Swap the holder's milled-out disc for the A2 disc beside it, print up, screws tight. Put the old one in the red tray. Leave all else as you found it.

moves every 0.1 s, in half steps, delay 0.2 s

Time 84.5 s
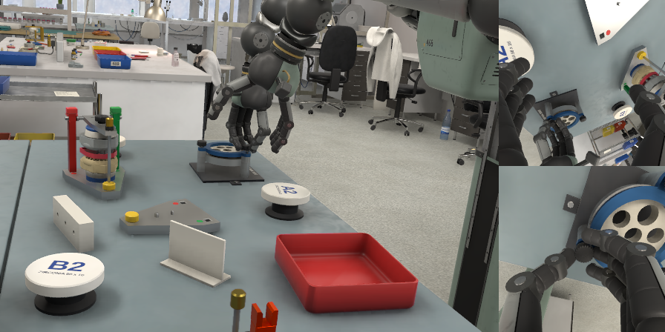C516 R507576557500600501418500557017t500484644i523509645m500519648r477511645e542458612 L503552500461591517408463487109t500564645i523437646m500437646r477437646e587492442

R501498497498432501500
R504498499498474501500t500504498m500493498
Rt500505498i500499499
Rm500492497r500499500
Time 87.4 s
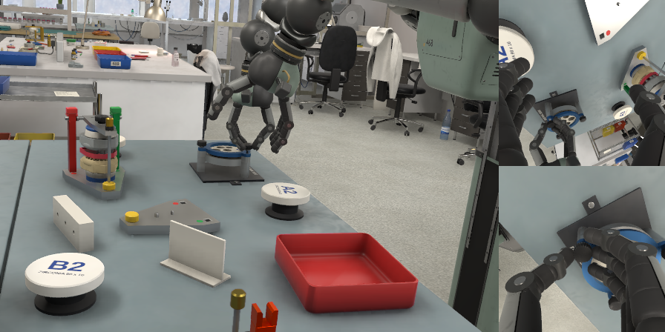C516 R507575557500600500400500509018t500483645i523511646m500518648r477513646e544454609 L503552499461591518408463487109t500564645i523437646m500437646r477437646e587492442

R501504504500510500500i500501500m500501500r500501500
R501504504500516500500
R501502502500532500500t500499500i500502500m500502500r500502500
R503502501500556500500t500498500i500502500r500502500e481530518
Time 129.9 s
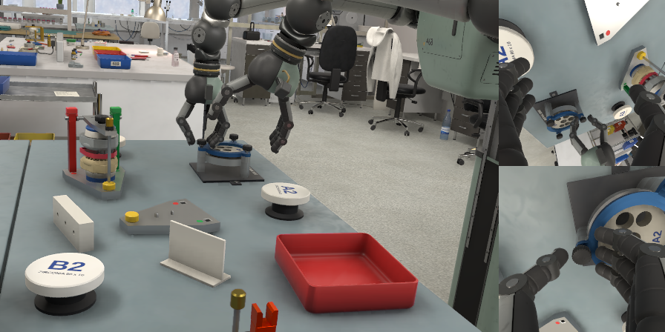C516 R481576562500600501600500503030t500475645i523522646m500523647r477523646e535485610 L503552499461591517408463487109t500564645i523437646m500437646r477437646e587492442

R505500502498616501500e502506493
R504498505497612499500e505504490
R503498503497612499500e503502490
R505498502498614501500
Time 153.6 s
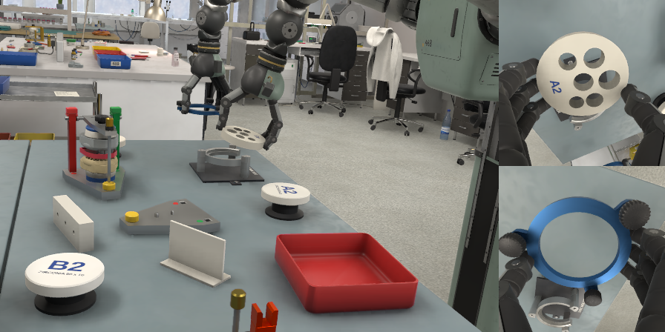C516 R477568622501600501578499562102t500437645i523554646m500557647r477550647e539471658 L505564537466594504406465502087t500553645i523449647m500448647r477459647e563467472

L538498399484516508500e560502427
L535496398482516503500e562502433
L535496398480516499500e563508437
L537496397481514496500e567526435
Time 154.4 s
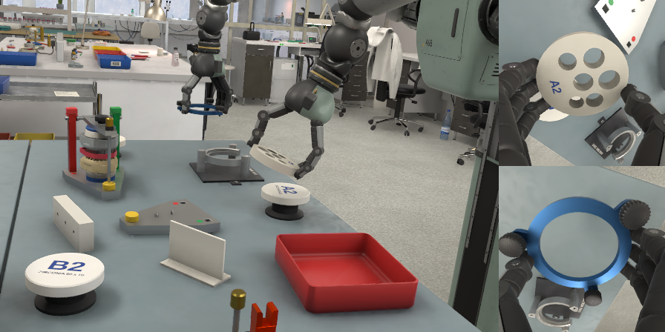C516 R477568622501600501578499562102t500437645i523554646m500557647r477550647e539471658 L521564492456590493414461533087t500553645i523449647m500448647r477459647e595473440

L534494399489514478500
L532492400497516469500
L532494400504514462500
L533494397511512461500
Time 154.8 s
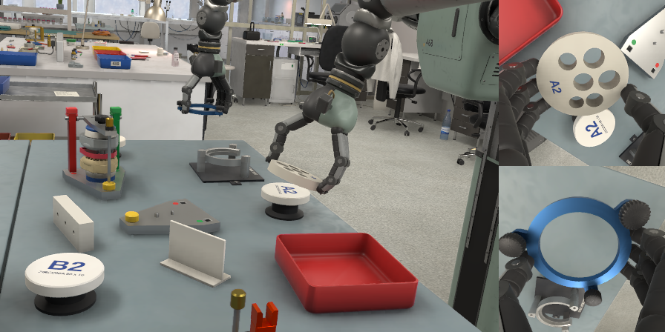C516 R477568622501600501578499562102t500437645i523554646m500557647r477550647e539471658 L530564467470595491415478547087t500553645i523449647m500448647r477459647e609478433

L534498399513512467500
L533504403510510477500e504500499
L530526422506506487500e506504498
L521546444500504496500e505514496
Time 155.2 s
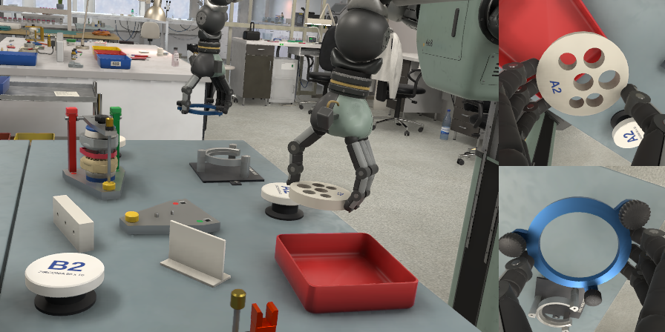C516 R477568622501600501578499562102t500437645i523554646m500557647r477550647e539471658 L536565447492600501416493553087t500553645i523449647m500448647r477459647e612479432

L514546471e499514498
L505532492
L501512502
hold
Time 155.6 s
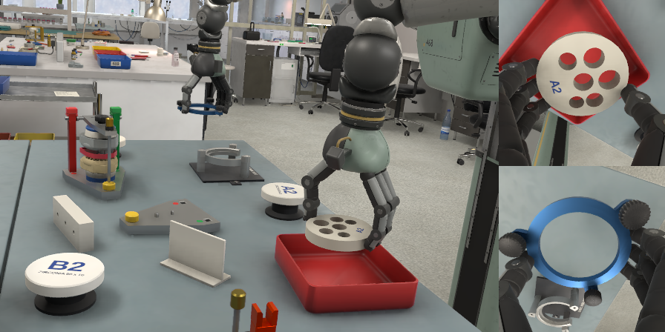C516 R477568622501600501578499562102t500437645i523554646m500557647r477550647e539471658 L540575436496600503417495555087t500553645i523449647m500448647r477459647e613482432

hold
hold
hold
Rr500482499 L501494502499500503500
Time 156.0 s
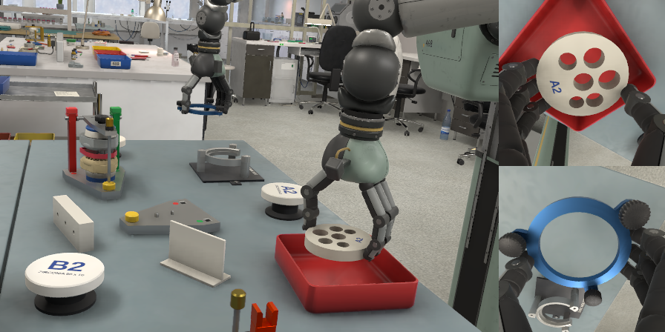C516 R477568622501600501578499562102t500437645i523554646m500557647r477550647e539471658 L540576437496600503417495555087t500553645i523449647m500448647r477459647e613482432

L502500506
L502510512
L502526512
L500542511
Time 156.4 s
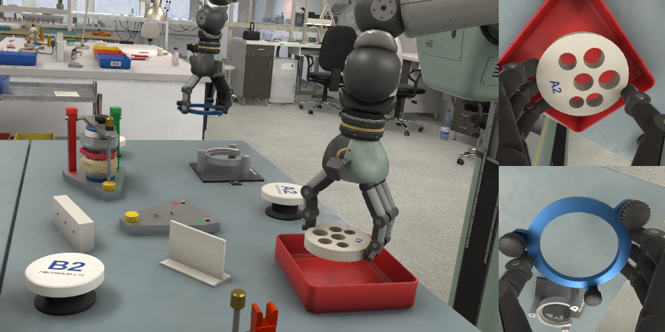C516 R477568622501600501578499562102t500437645i523554646m500557647r477550647e539471658 L540577437495600502417494555087t500553645i523449647m500448647r477459647e613482432

L501546508e484522502
L501536504e491526499
L503524503501500502500
L503516503
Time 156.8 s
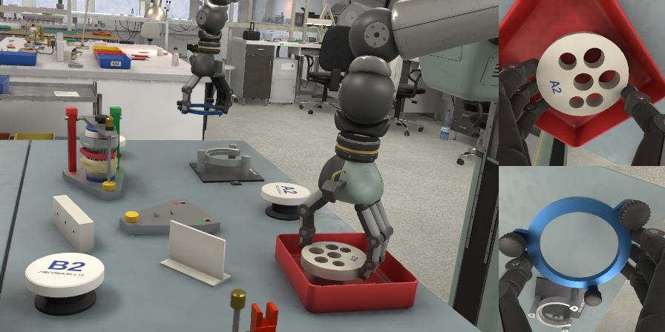C516 R477568622501600501578499562102t500437645i523554646m500557647r477550647e539471658 L540586439495600502417495555087t500553645i523449647m500448647r477459647e611487432

L503506503
hold
hold
L503498501
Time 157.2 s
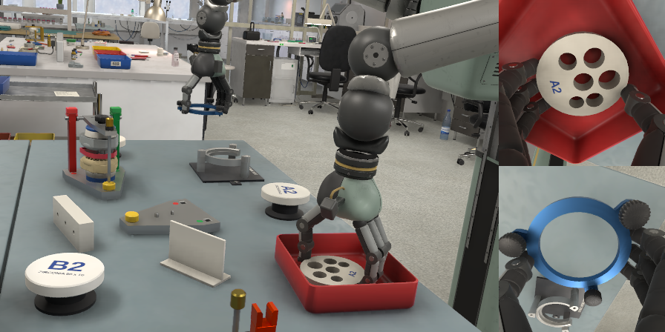C516 R477568622501600501578499562102t500437645i523554646m500557647r477550647e539471658 L540590439495600502417494555087t500553645i523449647m500448647r477459647e610488432

hold
L503500501t500481499i500511500m500511500r500510499
Lt500499500i500500501m500500501r500500501
L503498501t500501500i500499500m500499500r500499500
hold
L503496501t500500501i500499500m500499500r500499500
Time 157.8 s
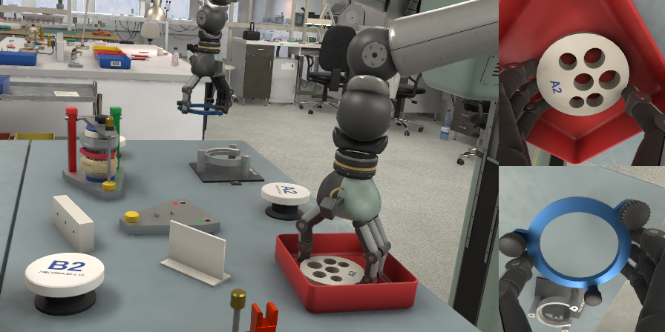C516 R477568622501600501578499562102t500437645i523554646m500557647r477550647e539471658 L540590439495600502417495555090t500556644i523448647m500447647r477458647e610488432

Lt500501500i500499500r500498500
L503488501t500504500i500495500m500495500r500494500
L503476503t500506500i500492500m500492500r500486500
L501456504t500508500i500489500m500489500r500482500
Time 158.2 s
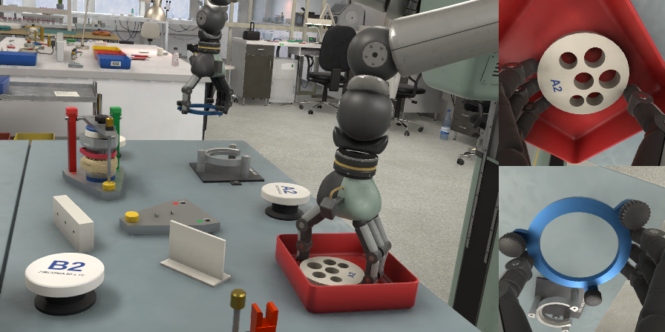C516 R477568622501600501578499562102t500437645i523554646m500557647r477550647e539471658 L540590438495600502417494555093t500557645i523447647m500446647r477457647e611488432

L499434503t500505500m500492500
L497420514500498500500i500496500m500497500
L493416537500494500500i500500499m500501500
L489434566497488503500i500502500m500502500
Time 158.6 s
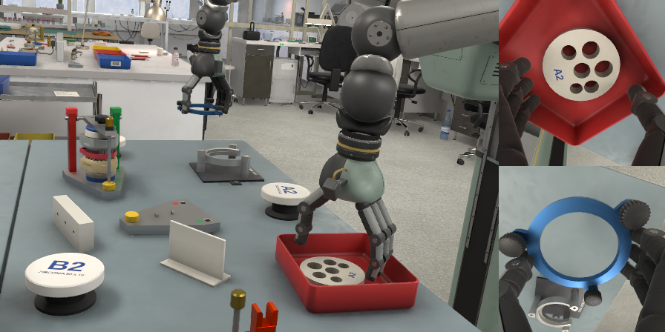C516 R477568622501600501578499562102t500437645i523554646m500557647r477550647e539471658 L539579439494600503417494555110t500563645i523436647m500436647r477440647e613485431

L486464591492484512500m500502500
L484488603490478523500i500501500
L486498606489474532500
L486498608494470534500
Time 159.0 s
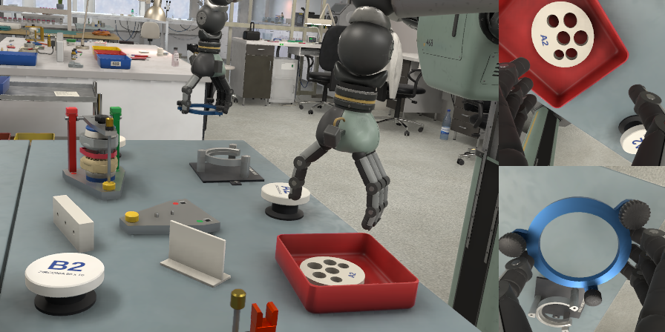C516 R477568622501600501578499562102t500437645i523554646m500557647r477550647e539471658 L536568454488599498412490547108t500564645i523437647m500438647r477439647e612483432

L484498607504470526500e451488517
L481498606512470508500e421476533
L477498606518470485500e397470549
L477498606521472470500e388474565
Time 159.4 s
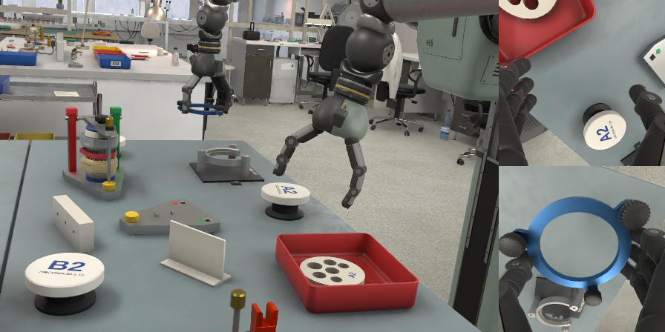C516 R477568622501600501578499562102t500437645i523554646m500557647r477550647e539471658 L532568477469595491408473527108t500564645i523438647m500438647r477439647e601481436

L477496608517470467500e389462580
L481500600510472475500e399460589
L485506588503476486500e423468577
L491516566502482495500e447488557
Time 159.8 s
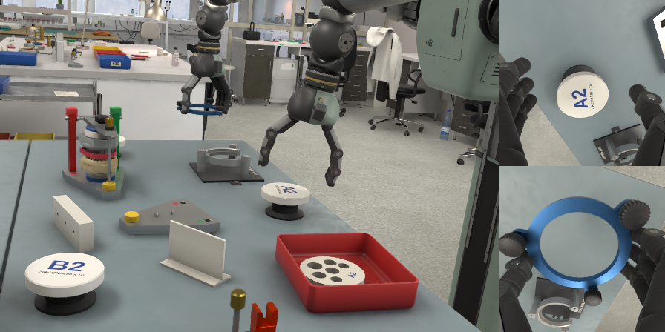C516 R477568622501600501578499562102t500437645i523554646m500557647r477550647e539471658 L527568499490599498401490503108t500564645i523438647m500438647r477439647e578473452

L496522534502486499500e470508529
L502520510
L503510501
L502502499
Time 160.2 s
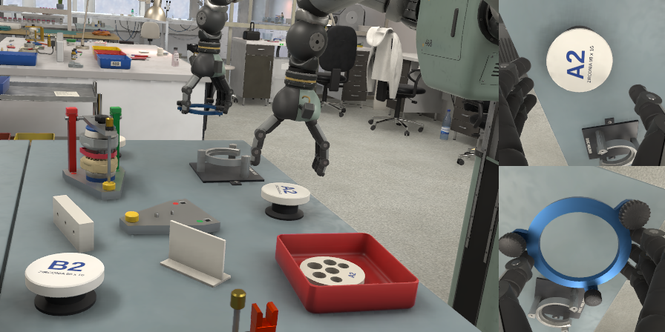C516 R477568623501600501578499562102t500437645i523554646m500557647r477550647e539471658 L524572511494600498401494490108t500564645i523438647m500438647r477439647e571472459

hold
hold
hold
hold
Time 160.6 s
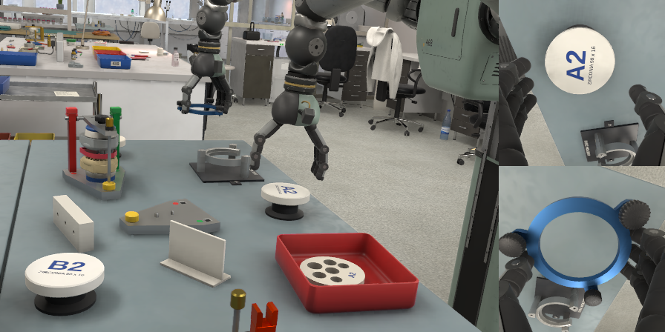C516 R477568622501600501578499562102t500437645i523554646m500557647r477550647e539471658 L524573511494600499401494490108t500564645i523438647m500438647r477439647e571473459

L501498502
hold
hold
L503498501500498500500
hold
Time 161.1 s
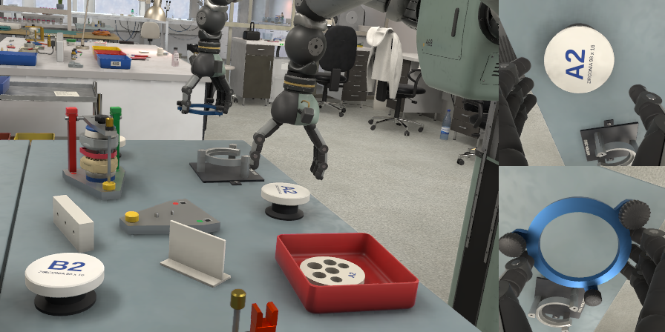C516 R477568622501600501578499562102t500437645i523554646m500557647r477550647e539471658 L524573511494600499401494491108t500564645i523438647m500438647r477439647e570473460

L504502499t500498500i500501500r500501500
L505514496t500498501
L509526495t500492501i500503500m500503500r500503500
L507536495t500499500i500501500m500502500r500501500
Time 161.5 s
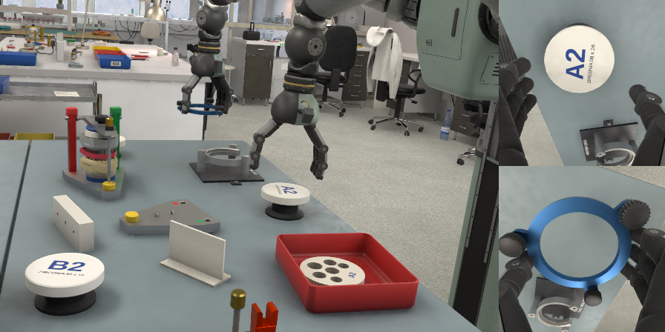C516 R477568623501600501578499562102t500437645i523554646m500557647r477550647e539471658 L524573511494600499401494490107t500563645i523438647m500438647r477439647e570474459

L504542499t500495500i500502500r500502500
L503534501t500502500i500500499r500499500
L504522500i500499500
L502510499i500499500
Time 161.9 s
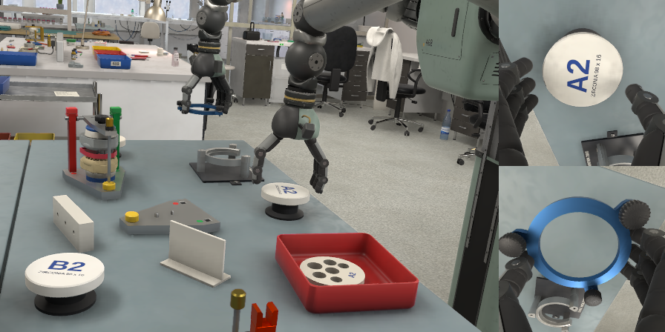C516 R477568622501600501578499562102t500437645i523554646m500557647r477550647e539471658 L525582511494600499401494490101t500559645i523440647m500440647r477441647e569478459

hold
L503498501
hold
hold
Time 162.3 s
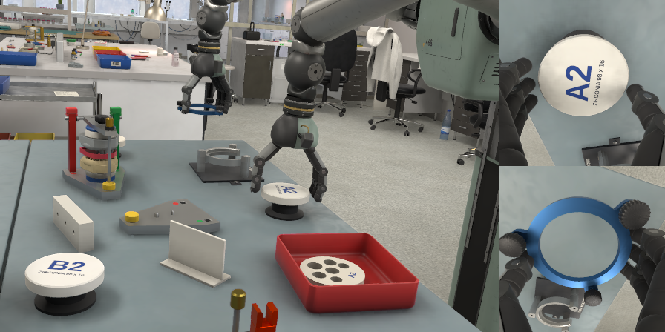C516 R477568623501600501578499562102t500437645i523554646m500557647r477550647e539471658 L525584511494600499401494490104t500561645i523439647m500440647r477440647e569479459

hold
hold
hold
L500500500
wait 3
Lt500496500i500504500m500502500r500503500
Lt500495500i500505500m500504500r500504500
Li500505500r500504500
Li500505500m500504500r500504500
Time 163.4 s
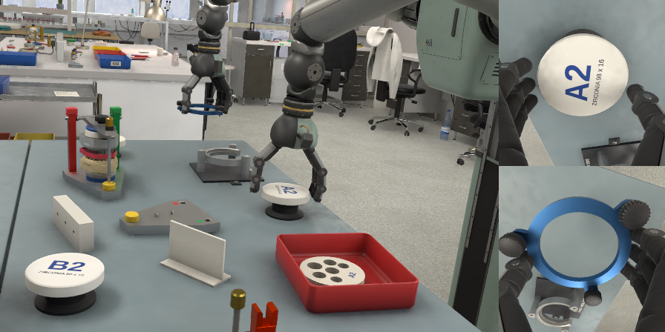C516 R477568622501600501578499562102t500437645i523554646m500557647r477550647e539471658 L525584511494600499401494490102t500560645i523441647m500441647r477441647e569479460

Li500505500m500504500r500504500
Lt500498500i500505500m500504500r500504500
Li500505500m500504500r500505500
Lt500497500i500505500m500504500r500505500
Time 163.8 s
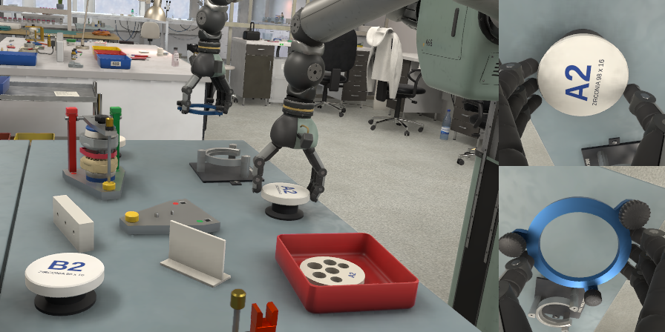C516 R477568623501600501578499562102t500437645i523554646m500557647r477550647e539471658 L525584511494600499401494490092t500557645i523448646m500446647r477447647e569479460

L503498501t500497500i500501500m500504500r500505500
Lt500498500m500504500r500505500
Lt500501500m500499500r500505500
Lm500499500r500505500
Lr500505500
Lr500505500
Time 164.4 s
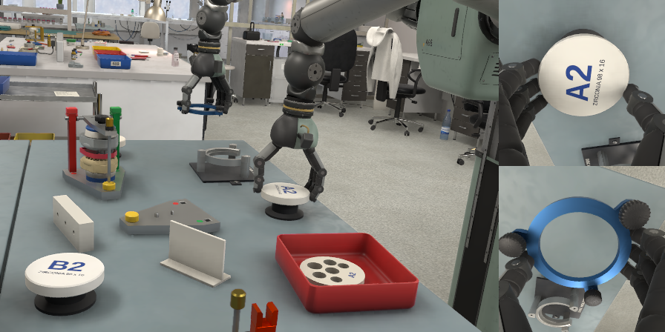C516 R477568622501600501578499562102t500437645i523554646m500557647r477550647e539471658 L525584511494600499401494490090t500556645i523449646m500448647r477454647e569479460

Lr500505500
Lr500505500
Lt500490500i500504500m500503500r500503500
Lt500476499i500511500m500510500r500509499
Lt500464496i500518500m500517500r500516498
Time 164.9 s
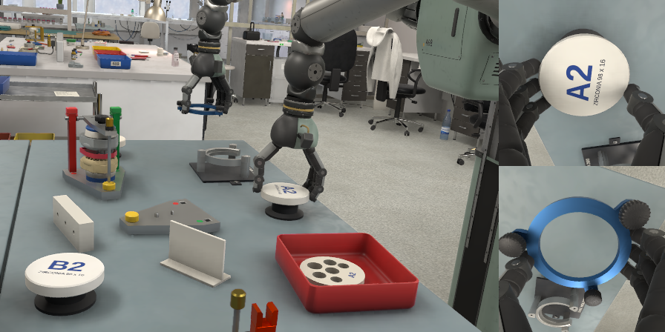C516 R477568623501600501578499562102t500437645i523554646m500557647r477550647e539471658 L525584511494600499401494490090t500556645i523449646m500448647r477459647e569479460

Lt500462494i500520499m500519499r500519497
Lt500461494i500522499m500520499r500521497
Lm500520499
Ri500479501
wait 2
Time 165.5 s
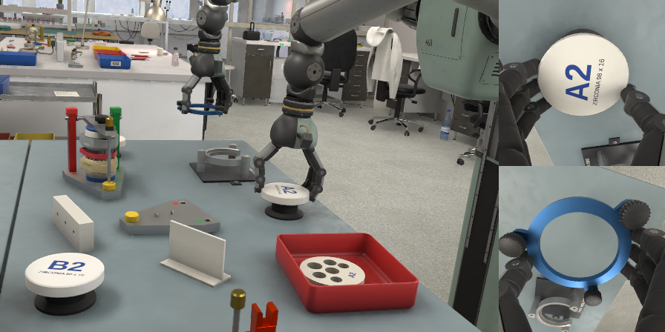C516 R477568623501600501578499562102t500437645i523554646m500557647r477550647e539471658 L525584511494600499401494490085t500553645i523451646m500450647r477460647e568479460

L504496499
L504494499
L502490499
L501486502
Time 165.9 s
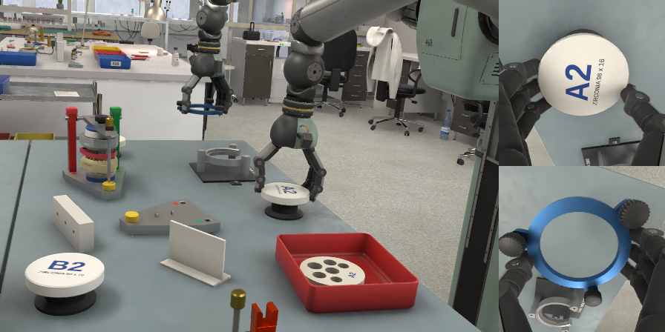C516 R477568623501600501578499562102t500437645i523554647m500557647r477550647e539471658 L525584511495600499401494490085t500553645i523451646m500450647r477460647e569479460

L501482502
L503482501
L503486501
hold
